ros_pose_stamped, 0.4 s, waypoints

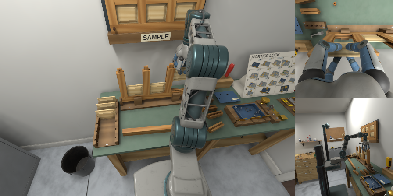R 590 -136 207, 0 0 -100, 71 70 0, 22, tips 0 -20 156, 20 0 156, 0 21 156, -21 0 156. Base. Head -9 49. Camera 17 151 655, 65 -10 -75, -15 -99 0
pose: {position: {x: 0.5898, y: -0.1357, z: 0.2074}, orientation: {x: 0.385, y: 0.923, z: 0.000, w: 0.001}}
gripper: {position: 0.0223}
thumb: {thumb_x: 0.0000, thumb_y: -0.0203, thumb_z: 0.1559}
index: {index_x: 0.0203, index_y: 0.0000, index_z: 0.1563}
middle: {middle_x: 0.0000, middle_y: 0.0210, middle_z: 0.1564}
ring: {ring_x: -0.0211, ring_y: 0.0000, ring_z: 0.1561}
base: {forward: 0.0000, left: 0.0000, turn_left: 0.000}
head: {pan: -0.149, tilt: 0.848}

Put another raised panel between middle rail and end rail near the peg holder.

pose: {position: {x: 0.5897, y: -0.1356, z: 0.1440}, orientation: {x: 0.385, y: 0.923, z: 0.000, w: 0.001}}
gripper: {position: 0.0076}
thumb: {thumb_x: 0.0000, thumb_y: -0.0081, thumb_z: 0.1498}
index: {index_x: 0.0006, index_y: 0.0000, index_z: 0.1459}
middle: {middle_x: 0.0000, middle_y: 0.0004, middle_z: 0.1459}
ring: {ring_x: -0.0022, ring_y: 0.0000, ring_z: 0.1466}
